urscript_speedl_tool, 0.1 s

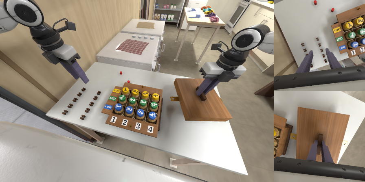R 325 374 291, 0 100 0, 100 1 -2, 16. L -268 312 331, 5 99 10, 89 0 -45, 51. Base. Head 15 51. Camera 501, 0 78 63, 100 0 0

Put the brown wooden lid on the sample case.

speedl(in_tool([0.000, -0.167, -0.093, 0.01, 0.01, -0.72]), a=5) # right
rq_move(255) # right
speedl(in_tool([0.000, 0.000, 0.000, 0.00, 0.00, 0.00]), a=5) # left
rq_move(154) # left
set_base([0.000, 0.000, 0.00])
set_head([0.00, 0.00])
